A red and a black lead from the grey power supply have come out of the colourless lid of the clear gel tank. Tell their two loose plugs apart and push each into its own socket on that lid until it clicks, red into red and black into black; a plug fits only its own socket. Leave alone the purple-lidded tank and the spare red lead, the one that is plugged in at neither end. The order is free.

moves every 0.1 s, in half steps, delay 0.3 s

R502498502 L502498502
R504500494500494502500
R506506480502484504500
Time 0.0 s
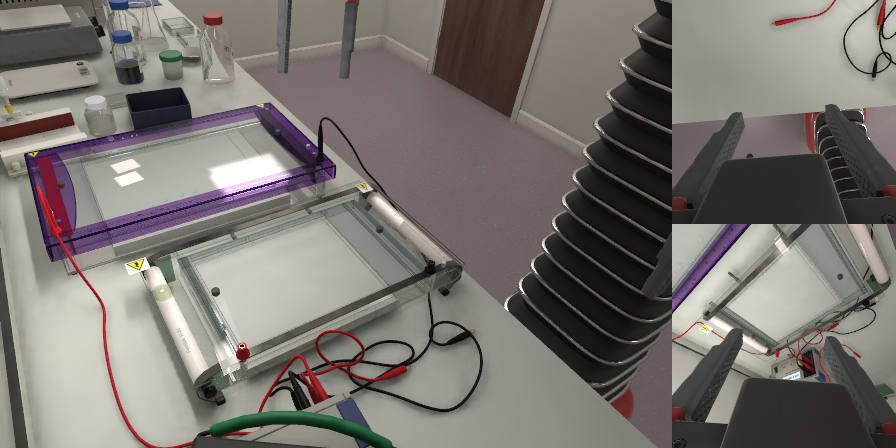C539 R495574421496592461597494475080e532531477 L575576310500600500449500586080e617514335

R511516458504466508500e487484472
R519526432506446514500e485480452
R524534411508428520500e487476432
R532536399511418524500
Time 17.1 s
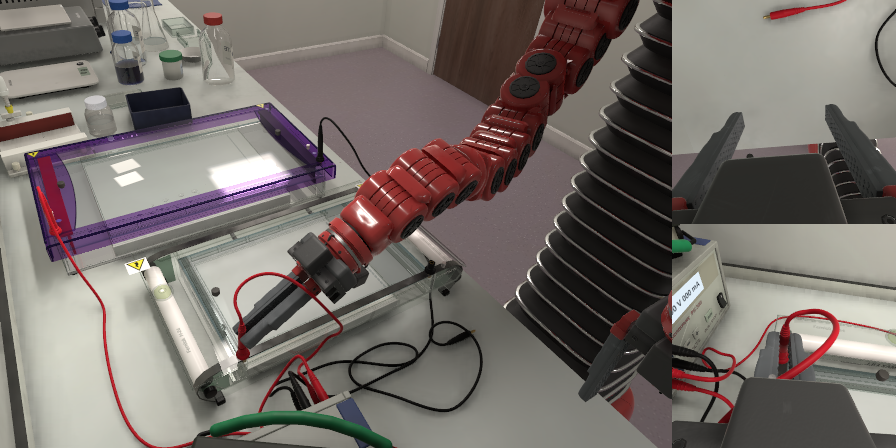C539 R477623341427544447441500581009e558608414 L575614310500600500449500586080e617552335

R504492506500500498500
R510494512506498492500
R519496524514496484500
R537492543525490469500
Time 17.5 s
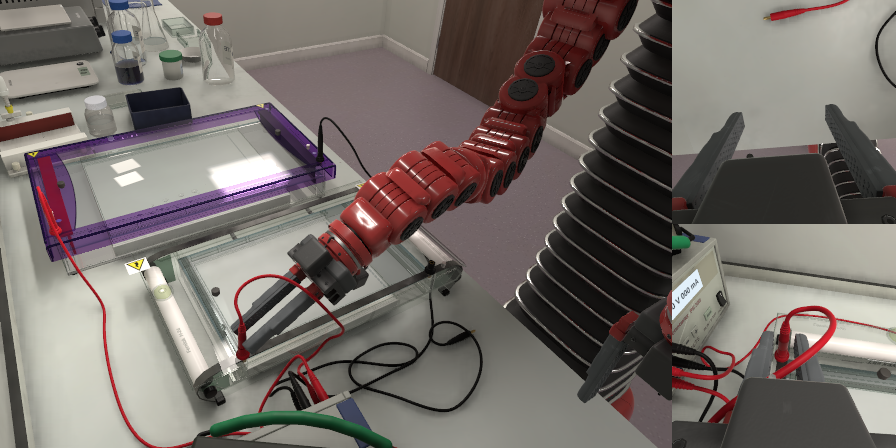C539 R477624342427544447441500581020e558609414 L575614310500600500449500586080e617552335

R553490563537484455500
R568484575545482447500
R580486576549480441500
R593496562545486439500
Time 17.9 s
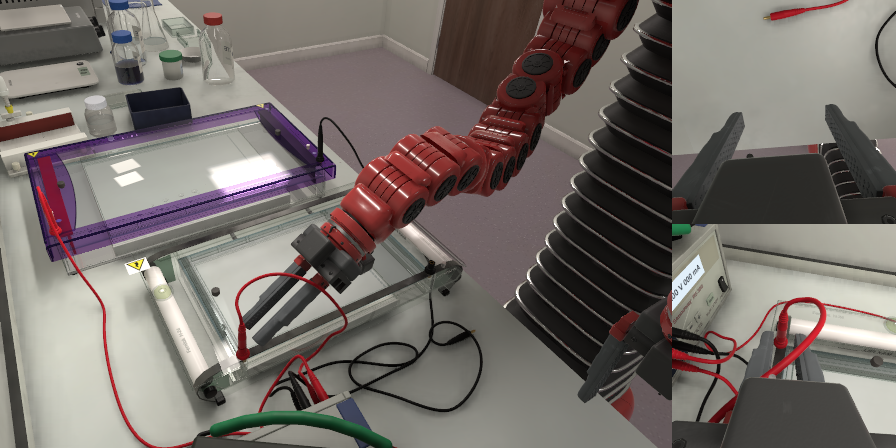C539 R480624346434555449439500579020e558606414 L575614310500600500449500586080e617552335

R605502540537494441500
R620512509527502447500
R628514487519510456497
R636524477517514460500e519450468
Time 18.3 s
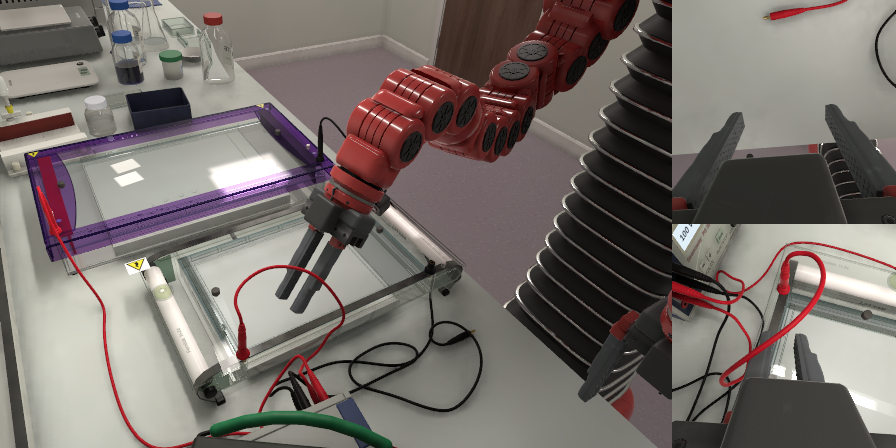C539 R492623356458582460432501573020e551590416 L575614310500600500449500586080e617552335

R640532481517516462495e518450480
R640536495521518464500e516444488
R640546517527520463500e514442494 Le498498500
R641550537533522463500e512432490 Le496496500
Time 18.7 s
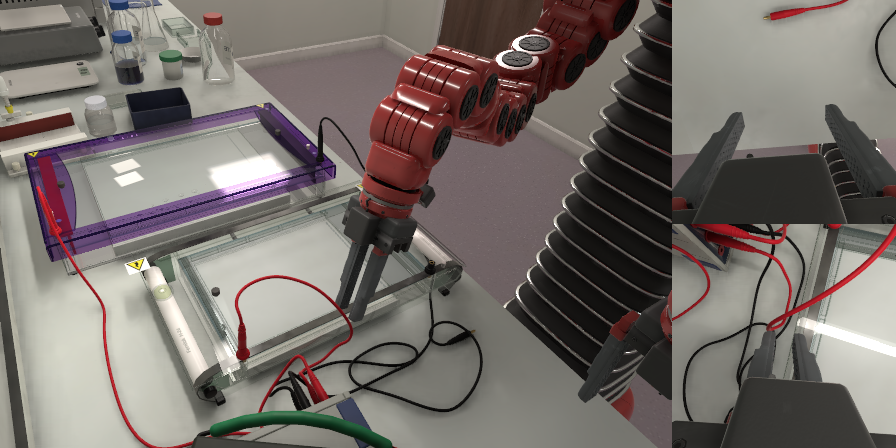C539 R514626353480594473438509578015e554579411 L575614310500600500449500586080e617552335

R639552549537522465500e516428482 Le494496500
R619542550535520469500e517442476
R593532544529516473500
R557518529520510482500
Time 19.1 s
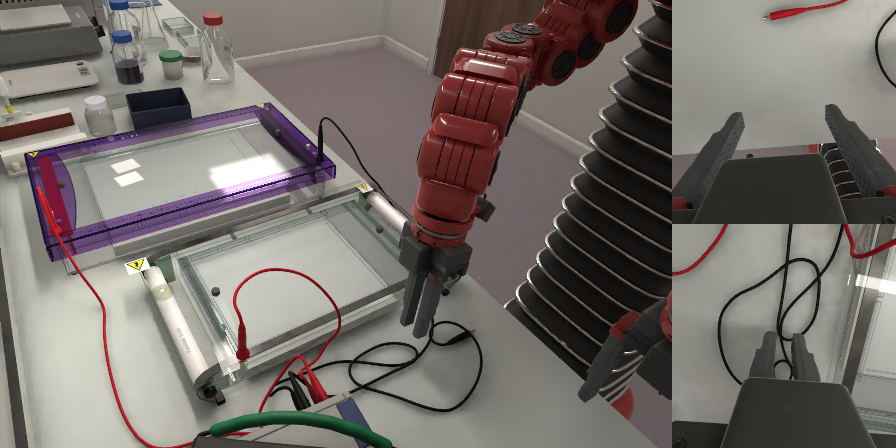C539 R534633355494599487447508584015e556572410 L575614310500600500449500586080e617552335

R528504515
hold
hold
hold
